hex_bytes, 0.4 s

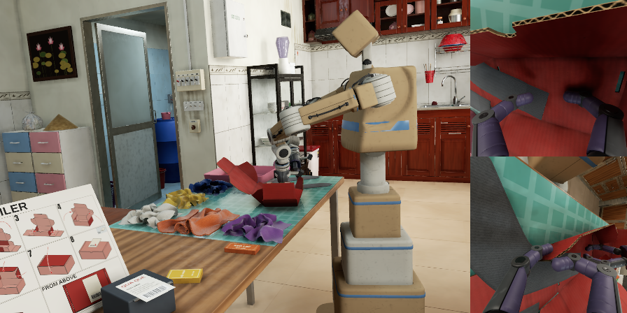R 270 450 1890, 4 75 -66, -25 -63 -74, 0, tips 0 -1 146, 0 11 108. L 181 473 1739, 5 94 34, -16 34 -93, 44, tips 0 30 131, 0 -31 131. Base. Camera 1287, -1 16 99, 100 7 0

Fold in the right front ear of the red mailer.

6859948899DD7FE805FFF8008008008008008008017FB802800800800A16800800800800800800800800800
